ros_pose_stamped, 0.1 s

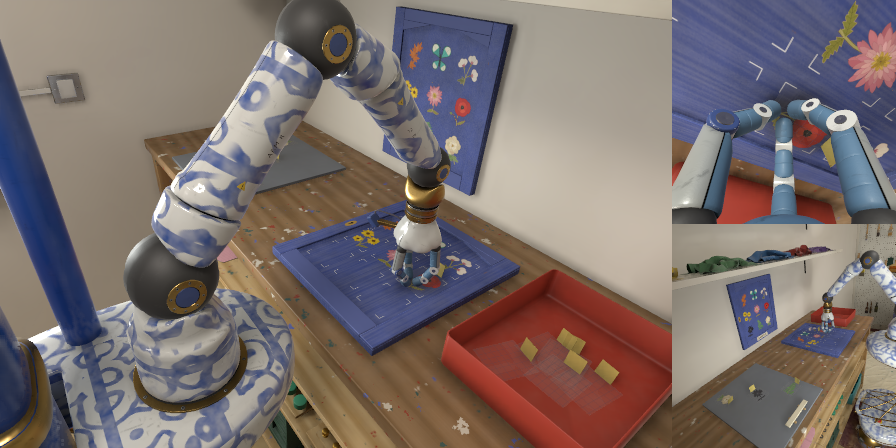R 511 9 31, 1 1 -100, 100 2 1, 9, tips 0 -12 147, 11 6 147, -11 6 147. Base. Camera -29 -465 593, 50 68 -53, 82 -57 3
pose: {position: {x: 0.5115, y: 0.0093, z: 0.0308}, orientation: {x: 0.700, y: 0.714, z: 0.005, w: 0.000}}
gripper: {position: 0.0087}
thumb: {thumb_x: 0.0000, thumb_y: -0.0121, thumb_z: 0.1468}
index: {index_x: 0.0107, index_y: 0.0064, index_z: 0.1469}
middle: {middle_x: -0.0107, middle_y: 0.0062, middle_z: 0.1467}
base: {forward: 0.0000, left: 0.0000, turn_left: 0.000}

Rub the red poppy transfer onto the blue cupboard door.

pose: {position: {x: 0.5107, y: -0.0157, z: 0.0309}, orientation: {x: 0.700, y: 0.714, z: 0.004, w: -0.002}}
gripper: {position: 0.0134}
thumb: {thumb_x: 0.0000, thumb_y: -0.0166, thumb_z: 0.1491}
index: {index_x: 0.0123, index_y: 0.0063, index_z: 0.1478}
middle: {middle_x: -0.0128, middle_y: 0.0073, middle_z: 0.1482}
base: {forward: 0.0000, left: 0.0001, turn_left: 0.000}
